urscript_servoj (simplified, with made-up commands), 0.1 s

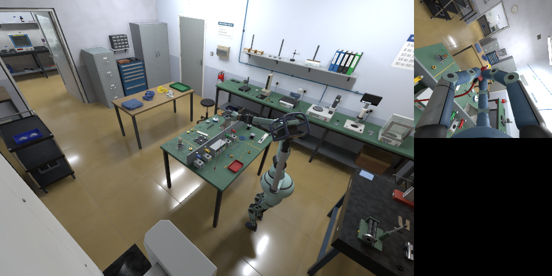R joints -27 -5 89 -67 27 123, 582 159 686, 98 2 -17, 11 -84 53, 6, tips 0 -13 145, 5 3 142, -12 8 145. Torso joints 308. Base. Camera -149 1499 1551, 45 -66 -61, -80 -59 5
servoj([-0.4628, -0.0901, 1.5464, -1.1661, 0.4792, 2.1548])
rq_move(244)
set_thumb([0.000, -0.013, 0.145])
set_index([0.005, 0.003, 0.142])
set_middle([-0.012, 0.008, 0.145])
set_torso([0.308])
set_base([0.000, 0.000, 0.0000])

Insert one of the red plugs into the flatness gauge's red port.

servoj([-0.4259, -0.1421, 1.6504, -1.1729, 0.4476, 2.1519])
rq_move(255)
set_thumb([-0.001, -0.001, 0.139])
set_index([0.001, 0.000, 0.140])
set_middle([0.001, -0.005, 0.136])
